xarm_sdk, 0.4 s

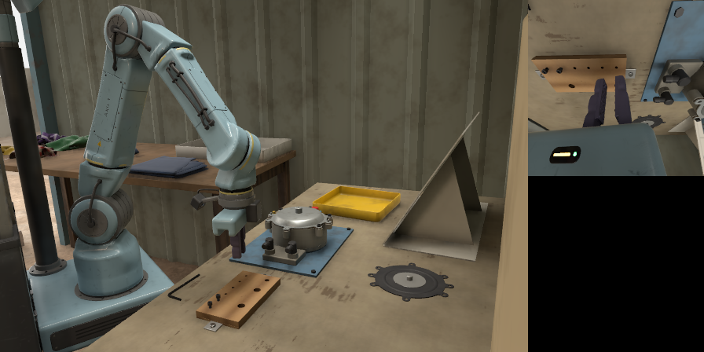R 251 -305 72, 0 -1 -100, 74 67 0, 14. Base. Camera -103 -985 405, 51 83 -24, 85 -53 -4
arm.set_servo_cartesian([251.0, -305.3, 72.4, -179.8, 0.3, 132.1])
arm.set_gripper_position(162)
base.move(0.0, 0.0, 0.0)

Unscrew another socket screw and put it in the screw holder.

arm.set_servo_cartesian([332.8, -248.2, 96.8, -179.9, 0.0, 101.3])
